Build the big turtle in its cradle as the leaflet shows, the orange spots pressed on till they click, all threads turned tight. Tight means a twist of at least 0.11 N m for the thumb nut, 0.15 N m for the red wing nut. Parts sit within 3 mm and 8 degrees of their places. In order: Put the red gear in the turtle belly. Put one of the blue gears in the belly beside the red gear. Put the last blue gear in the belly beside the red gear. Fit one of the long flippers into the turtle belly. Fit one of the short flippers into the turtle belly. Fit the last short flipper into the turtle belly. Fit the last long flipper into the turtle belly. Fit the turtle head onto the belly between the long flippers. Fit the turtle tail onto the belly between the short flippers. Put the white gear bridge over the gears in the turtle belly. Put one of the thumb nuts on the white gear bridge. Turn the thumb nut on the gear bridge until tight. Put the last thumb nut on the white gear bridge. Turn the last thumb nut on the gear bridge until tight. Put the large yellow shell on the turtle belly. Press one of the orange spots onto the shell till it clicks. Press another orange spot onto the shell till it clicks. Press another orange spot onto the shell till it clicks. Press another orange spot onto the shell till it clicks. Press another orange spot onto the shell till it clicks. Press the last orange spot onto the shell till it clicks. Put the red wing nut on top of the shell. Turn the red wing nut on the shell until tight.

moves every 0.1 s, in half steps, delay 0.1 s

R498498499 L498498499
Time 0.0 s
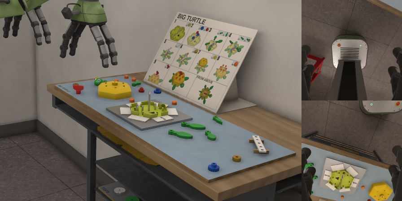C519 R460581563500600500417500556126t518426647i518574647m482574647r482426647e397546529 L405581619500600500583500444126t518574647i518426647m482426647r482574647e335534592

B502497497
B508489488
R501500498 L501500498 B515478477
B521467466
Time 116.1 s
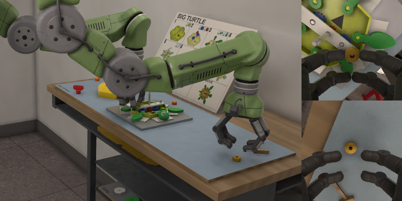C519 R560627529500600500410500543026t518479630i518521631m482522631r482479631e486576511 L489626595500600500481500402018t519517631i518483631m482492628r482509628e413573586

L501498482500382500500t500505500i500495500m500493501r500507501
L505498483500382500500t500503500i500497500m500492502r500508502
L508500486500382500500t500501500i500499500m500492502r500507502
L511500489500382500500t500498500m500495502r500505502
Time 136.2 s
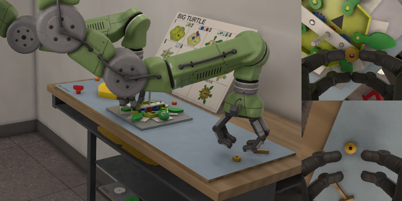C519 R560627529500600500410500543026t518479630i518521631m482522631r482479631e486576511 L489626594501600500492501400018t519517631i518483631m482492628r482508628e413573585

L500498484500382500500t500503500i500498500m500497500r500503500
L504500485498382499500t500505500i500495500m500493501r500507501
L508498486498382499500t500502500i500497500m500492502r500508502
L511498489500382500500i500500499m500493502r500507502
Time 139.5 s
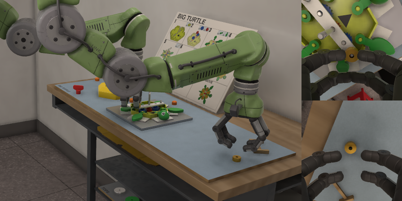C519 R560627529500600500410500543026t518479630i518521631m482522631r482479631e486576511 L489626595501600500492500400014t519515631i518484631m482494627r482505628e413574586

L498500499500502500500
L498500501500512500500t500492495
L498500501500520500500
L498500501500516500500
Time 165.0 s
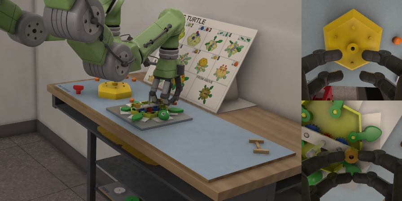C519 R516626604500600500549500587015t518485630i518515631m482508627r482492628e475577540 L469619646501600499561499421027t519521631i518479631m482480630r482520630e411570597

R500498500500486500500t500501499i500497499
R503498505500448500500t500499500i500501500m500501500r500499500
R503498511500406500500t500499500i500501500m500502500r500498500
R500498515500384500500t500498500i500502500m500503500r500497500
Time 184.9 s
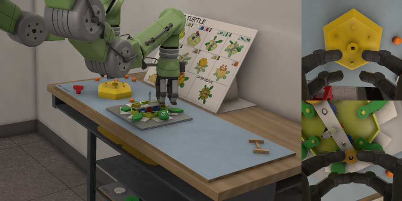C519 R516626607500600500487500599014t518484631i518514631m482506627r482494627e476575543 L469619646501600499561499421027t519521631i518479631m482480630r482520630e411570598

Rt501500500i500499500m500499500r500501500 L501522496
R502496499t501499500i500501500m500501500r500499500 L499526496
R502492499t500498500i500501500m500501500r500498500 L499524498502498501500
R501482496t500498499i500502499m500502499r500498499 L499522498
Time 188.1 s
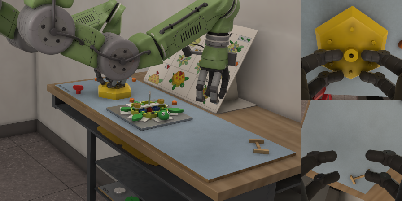C519 R543604551500600500538500593040t519472631i518528631m482528631r482472631e480569518 L469626646500600500561500421021t519518631i518481631m482481630r482519630e410575597

Lt500496497i500507496m500507496r500493496
L498500499t499493494i500512492m500510493r500491493
Li500512493r500490494
Lt500491496i500513494m500509497r500491497
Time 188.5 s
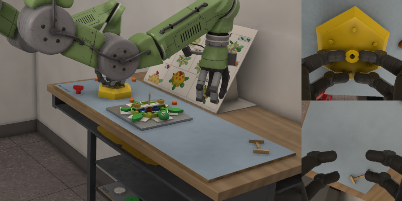C519 R543604551500600500538500593040t519472631i518528631m482528631r482472631e480569518 L469626646500600500561500421015t518516629i518485629m482491626r482509626e410575597

Lt500491496i500514494
Lt501490496
Lm500505498r500495498
hold
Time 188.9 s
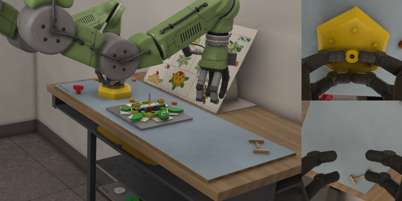C519 R543604551500600500538500593040t519472631i518528631m482528631r482472631e480569518 L469626646500600500561500421014t519515630i518485630m482494626r482507626e410575597

hold
L498492499t499492496i500513494m500503499r500497499
L499478498t499495497i500509496m500499501r500501501
L506460485500502500500t499496498i500507497m500498502r500503502
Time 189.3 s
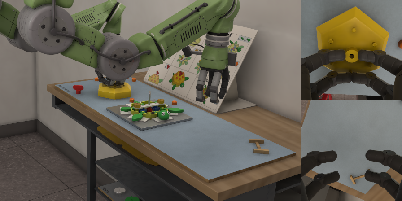C519 R543604551500600500538500593040t519472631i518528631m482528631r482472631e480569518 L469624646500600500561500421014t518515631i518484631m482494627r482507627e411574597

L519442464500504500500t500496498
L527434447500504500500i500508496m500499500r500501500
L533436441500504500500t500494497i500509496m500501499r500498499
L536440437500506500500t500493496i500511495m500503498r500496498
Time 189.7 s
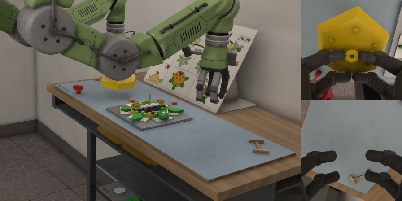C519 R543604551500600500538500593040t519472631i518528631m482528631r482472631e480569518 L474613638500600500559500419015t518515631i518484631m482492628r482509628e411570596

L535444435499506502500t500492495i500512493m500504497r500495497
L528460445498506501500t500491495i500514493m500505497r500495497
L519486464498504499500t500490495i499515492m500505497r500495497
L509504482
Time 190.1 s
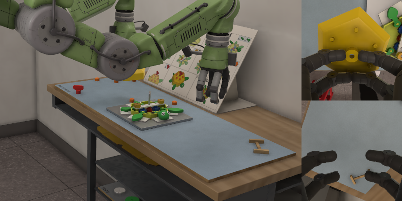C519 R543604551500600500538500593040t519472631i518528631m482528631r482472631e480569518 L481603625500600501555501417014t518515630i518485630m482494626r482506626e414564593

Li499515492
Li499515492
hold
Lt501491495i499514493m500504498r500496498
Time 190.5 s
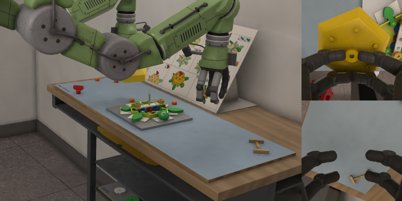C519 R543604551500600500538500593040t519472631i518528631m482528631r482472631e480569518 L482604624500600500555500417014t518515631i518485631m482494626r482506626e415564593

L503498490
L513500477500496500500
L528500458500492500500
L543500435500490500500
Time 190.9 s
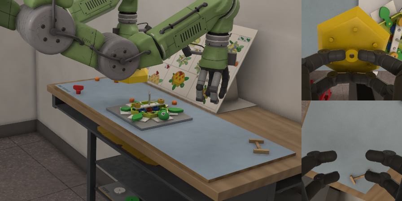C519 R543604551500600500538500593040t519472631i518528631m482528631r482472631e480569518 L484604621500600500557500418014t519515631i518484631m482494626r482506627e415565593

L554498420500488500500
L557500414501486498500e534486483
L550502425499488498500
L537504444499490498500
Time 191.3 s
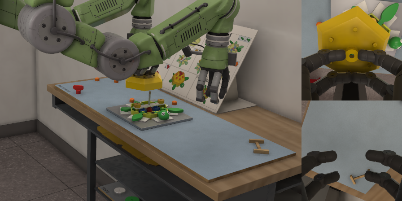C519 R544604551500600500538500593040t519472631i518528631m482528631r482472631e480569518 L496604604499600501564501423014t519515631i518484631m482494626r482506627e422564590

L520512466
L508520486499498498500t499492495i499513493m500503498r500497498
L501524498i499513493
L498524501i499513493
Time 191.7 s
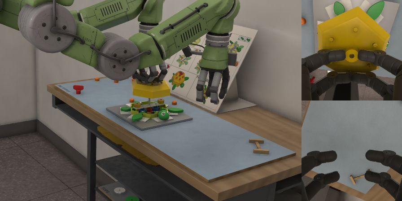C519 R543604551500600500538500593040t519472631i518528631m482528631r482472631e480569518 L500609597500600500567500426014t518515630i518484631m482494626r482507626e426566588

L496522501i499513493
L498518501
L498514501
L498512499
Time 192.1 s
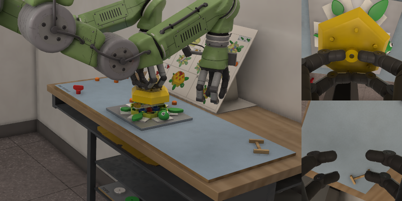C519 R543604551500600500538500593040t519472631i518528631m482528631r482472631e480569518 L500613597500600500567500426014t518515630i518484631m482494626r482507626e425568588

L498514499i499514492
L498518499
L498518501i499514492
L496520501i499514493m500504498r500496498
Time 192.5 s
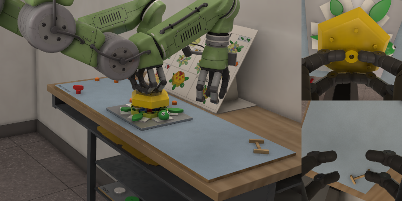C519 R543604551500600500538500593040t519472631i518528631m482528631r482472631e480569518 L500616597501600500567500426014t518514630i518484630m482494626r482506626e425569588

L500518500t500491495i499515492
L500512500i499515492m500505498
L498506499i499515492r500495497
Li499515492
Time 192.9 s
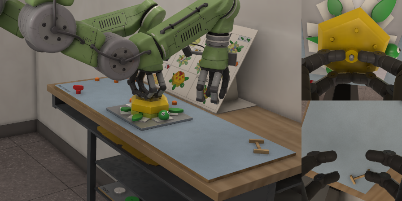C519 R543604551500600500538500593040t519472631i518528631m482528631r482472631e480569518 L500620597500600500567500426014t518515630i518484630m482494626r482506626e424571587

Li498515492m500504498
Li498515492
Li498515492
Lt500495498i499508497m500502499r500498499
L498498499t500500501i500501500m500501500r500499500
Lt500501500i500499500m500499500r500501500
L498496499t500502500i500499500m500498500r500502500
L498488501t500502499i500498499m500498500r500502500
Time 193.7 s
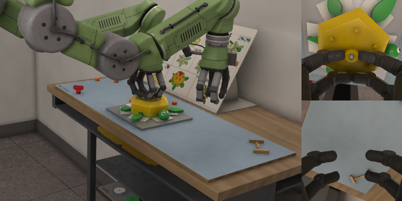C519 R543604551500600500538500593040t519472631i518528631m482528631r482472631e480569518 L500620597500600500567500426017t518516631i518483631m482493626r482507627e424571587

L497472503t500503499i500498499m500497500r500503500
L490456522500494500500t500504499i500495499m500491502r500509502
L477446554500484500500t500503500i500497500m500490503r500509503
L467456582500478500500i500499500m500491503r500508503
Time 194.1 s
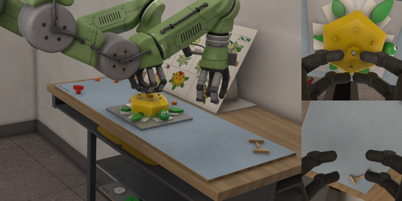C519 R544604551500600500538500593040t519472631i518528631m482528631r482472631e480569518 L499614599501600500568499427022t518519630i518481630m482490626r482511627e424569588

L461480601499472502500r500505502
L462502608499470502500t501499500m500497501
L462514608502472501500m500498502r500502501
L462522606502472501500m500499501
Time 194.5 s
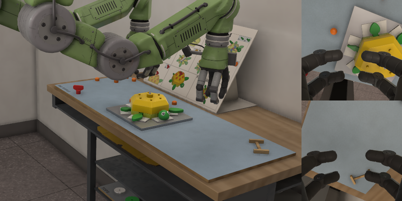C519 R543604551500600500538500593040t519472631i518528631m482528631r482472631e480569518 L492609620501600499581499442025t518521630i518479630m482481629r482519630e422566594

L462526606502470501500
L460528605502470501500
L460530605502472501500
L462530606502472501500
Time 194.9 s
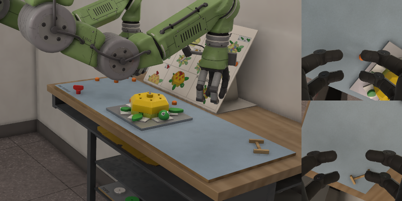C519 R543604551500600500538500593040t519472631i518528631m482528631r482472631e480569518 L484615643500600499592499461024t519520630i518480630m482480630r482520631e421568602

L463530604502472501500
L463530604502472499500
L462530606502472499500
L469524589502476501500
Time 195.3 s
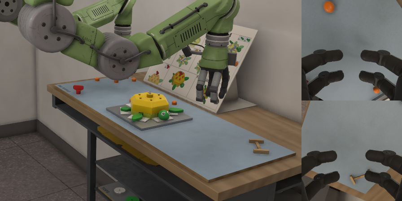C519 R543604551500600500538500593040t519472631i518528631m482528631r482472631e480569518 L475623669500600499599500484024t519520630i518480630m482480630r482520631e423569616

L478516562504482501500
L488508534504490499500
hold
L498498499
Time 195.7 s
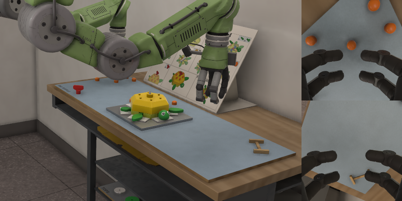C519 R543604552500600500538500593040t519472631i518528631m482528631r482472631e480569518 L471626681500600499600500495024t519520630i518480630m482480630r482520631e424568621

hold
hold
L501510498
L501520498
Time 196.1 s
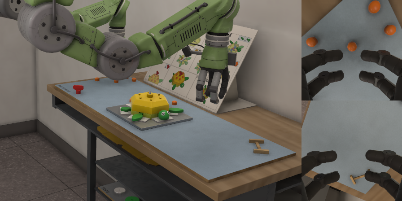C519 R543604551500600500538500593040t519472631i518528631m482528631r482472631e480569518 L471626681500600500600500495024t519520630i518480630m482480630r482520631e423568621

L499526498
L499526498
L499520498
L501512498
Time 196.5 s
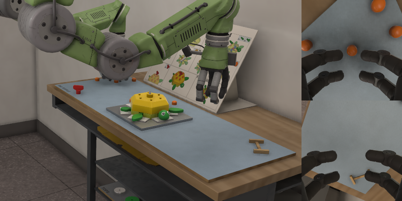C519 R543604551500600500538500593040t519472631i518528631m482528631r482472631e480569518 L471632681500600500600500495024t519520630i518480630m482480630r482520631e423570621

hold
L499500498
hold
hold
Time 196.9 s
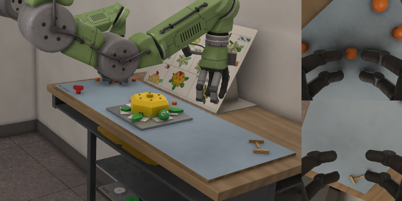C519 R543604551500600500538500593040t519472631i518528631m482528631r482472631e480569518 L472633681500600500600500495024t519520630i518480630m482480630r482520631e423570620

Lt500497500i500502500m500503500r500497500
Lt500495500i500504500m500505500r500495500
hold
Lt500497500i500504500m500505500r500495500
Lt500498500i500504500m500505500r500495500
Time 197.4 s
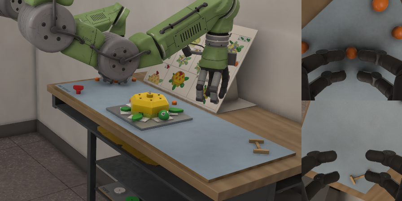C519 R543604551500600500538500593040t519472631i518528631m482528631r482472631e480569518 L472633681500600500600500495016t519515630i518483630m482484630r482516631e423570620

Lt500498500i500504500m500505500r500495500
Lt500497500i500504500
Lt500497500i500501500
Lt500500499i500502499m500502499r500498499
L498500499t500498498i500506497m500505497r500495497
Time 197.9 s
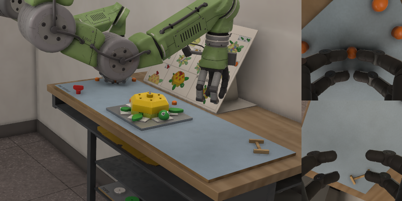C519 R543604551500600500538500593040t519472631i518528631m482528631r482472631e480569518 L472633681500600500600500495011t519513631i518486631m482490630r482510631e423570620

Lm500505497r500495497
Lt500496498i500508497m500506497r500494497
Lt500495498m500505498r500495498
Lt500494498i500509496m500505498r500495498
Lt499493497i500510495m500506497r500494497
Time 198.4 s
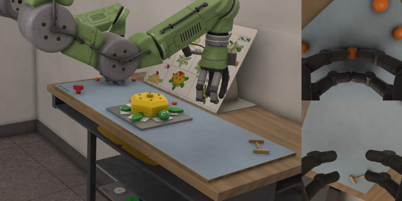C519 R543604551500600500538500593040t519472631i518528631m482528631r482472631e480569518 L471633681500600500600500495011t519514630i518487630m482494628r482506628e423570620

Lt499492496i500512494m500507496r500493496
L499496498
L500484494t500493496i500511494m500506497r500493497
L504468485r500494497
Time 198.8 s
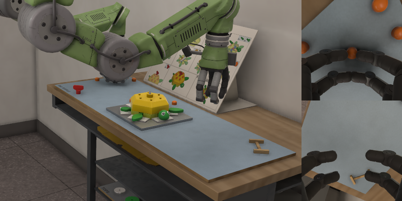C519 R543604551500600500538500593040t519472631i518528631m482528631r482472631e480569518 L471633681500600500600500495010t518513631i518487631m482494628r482506628e423570620

L517458449500498500500t501494497i500510495m500505498r500495498
L529456413500496500500i500509496m500504498r500496498
L536462394t500495497i500508496
L538468388498496501500r500497498
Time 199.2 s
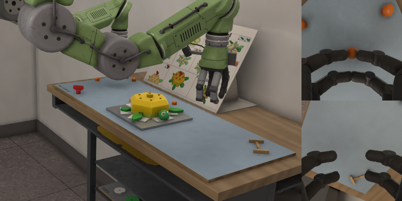C519 R543604552500600500538500593040t519472631i518528631m482528631r482472631e480569518 L476624668501600501600499497010t519513631i518487631m482494629r482506629e422571611

L538470388498496501500t500496498m500503499r500497499
L540472389498496499500i500507497m500502499r500498499
L540472389498496499500
L537472390498496501500i500506497m500502499
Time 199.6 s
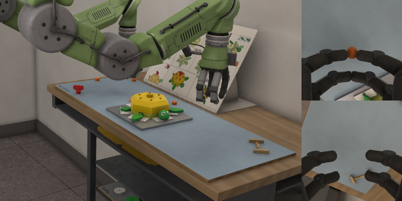C519 R543604551500600500538500593040t519472631i518528631m482528631r482472631e480569518 L484618644501600501600499500010t519513631i518487631m482494629r482506629e421572600

L538470388498496501500r500498499
L538472388498496499500
L538472388498496499500
L538472388498496499500i500505497m500501499r500499499
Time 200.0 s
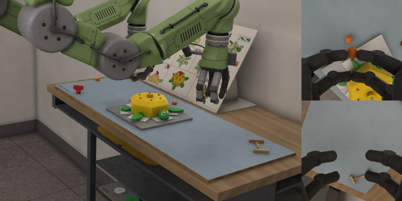C519 R543604551500600500538500593040t519472631i518528631m482528631r482472631e480569518 L492613623500600501600500502010t519513631i518487631m482494629r482506629e422571595

L537476390498496501500t500497498e527482472
L537482392498496499500e528482473
L534502401498496499500
L528526416498496499500t500496498i500506497m500503499r500497499
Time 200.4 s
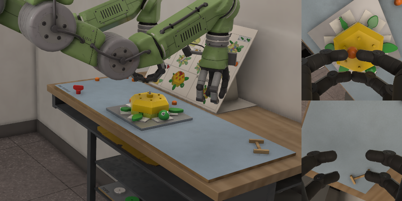C519 R544604551500600500538500593040t519472631i518528631m482528631r482472631e480569518 L501608596500600501600500506010t519513631i518487631m482493629r482507629e428568586

L515536452i500507497
L502536484t500495497i500507496
L498524499
hold
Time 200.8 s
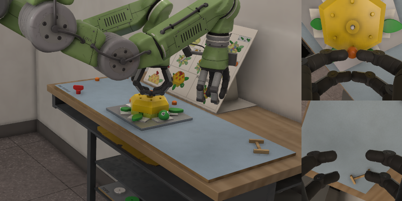C519 R544604551500600500538500593040t519472631i518528631m482528631r482472631e480569518 L504614587500600500600500507010t519513631i518487631m482494629r482506629e429571584

hold
Lt500496498i500506497
Lm500502499r500498499
hold
hold
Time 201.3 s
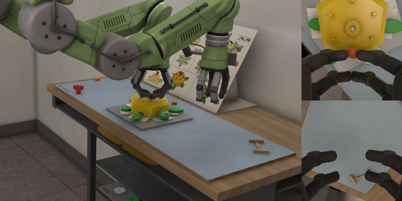C519 R543604551500600500538500593040t519472631i518528631m482528631r482472631e480569518 L504616587500600500600500507010t519513631i518487631m482494629r482506629e429572585

L495500503
hold
hold
L498498499
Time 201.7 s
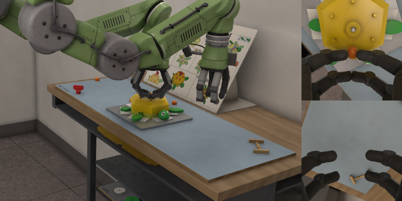C519 R543604551500600500538500593040t519472631i518528631m482528631r482472631e480569518 L504616587500600500600500507010t519513631i518487631m482494629r482506629e429572585

hold
L500500500
L501504498
L501506498i500505497
L500508500
L498508499
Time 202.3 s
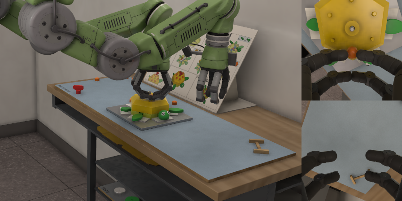C519 R544604551500600500538500593040t519472631i518528631m482528631r482472631e480569518 L504617587500600500600500507010t519513631i518487631m482494629r482506629e429572585

L498510499
L498510499
L496512501
L496516501t499496498i500508497m500503498r500497498
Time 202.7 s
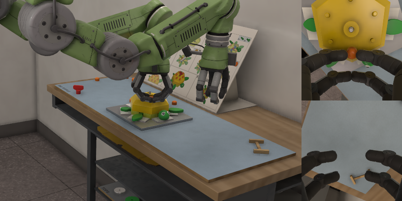C519 R543604551500600500538500593040t519472631i518528631m482528631r482472631e480569518 L504619587500600500600500507011t519513631i518486630m482494629r482506629e429573585

L496518501t499495498i500509497m500504498r500496498
L496516499t500494498i500510497m500506497r500494497
L496516499t500493497i500512496m500507496r500493496
Li500513495m500508495r500492495
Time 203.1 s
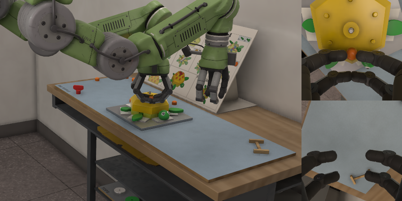C519 R543604551500600500538500593040t519472631i518528631m482528631r482472631e480569518 L505619587501600501600499507011t518513630i518486629m482494629r482506629e429573584

hold
hold
L494506498t500496499i500507498m500504498r500496498
L494500498t500500501i500501500m500501500r500499500
L496496499t500501500i500499500m500499500r500501500
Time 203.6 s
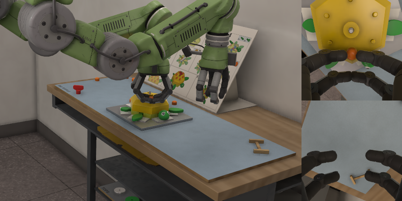C519 R543604551500600500538500593040t519472631i518528631m482528631r482472631e480569518 L504619587501600501600499507011t518513630i518486630m482494629r482506629e429573584

L496492499t500502500i500498500m500498500r500502500
L496480501t500503500i500497500m500498500r500502500
L500466506500494500500t500503500i500497500m500497500r500503500
L515458527500468500500t500505500i500494500m500490500r500511500
